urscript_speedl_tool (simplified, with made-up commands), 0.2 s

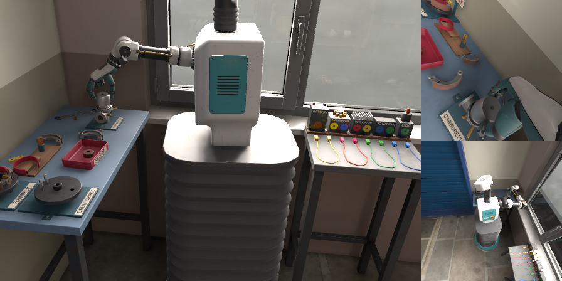R -421 602 1467, 0 100 0, -95 0 -31, 50, tips 15 13 124, 24 78 125, 6 77 125, -10 43 56, -22 42 51. Base. Camera 727, 2 47 88, 100 -4 0

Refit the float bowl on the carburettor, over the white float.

speedl(in_tool([-0.001, 0.000, 0.032, 0.00, 0.00, 0.00]), a=5)
rq_move(162)
set_thumb([0.000, 0.000, 0.000])
set_index([0.000, 0.000, 0.000])
set_middle([0.000, 0.000, 0.000])
set_ring([0.000, 0.000, 0.000])
set_little([0.000, 0.000, 0.000])
set_base([0.000, 0.000, 0.00])
